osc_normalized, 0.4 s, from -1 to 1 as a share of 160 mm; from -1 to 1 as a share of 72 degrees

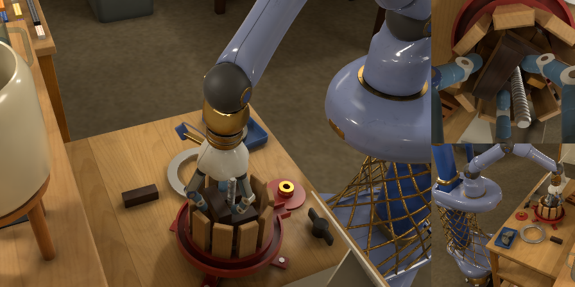R 575 161 149, 0 0 -100, -100 2 0, 49, tips 0 -34 147, 27 16 146, -28 16 146. Base. Camera 851 703 843, -32 -66 -68, -91 41 3

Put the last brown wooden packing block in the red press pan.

[0.026, -0.038, 0.396, -0.002, 0.002, -0.014, 0.28, 0.000, 0.000, 0.000, 0.006, 0.000, 0.002, 0.000, 0.000, 0.000, 0.000, 0.000, 0.000]
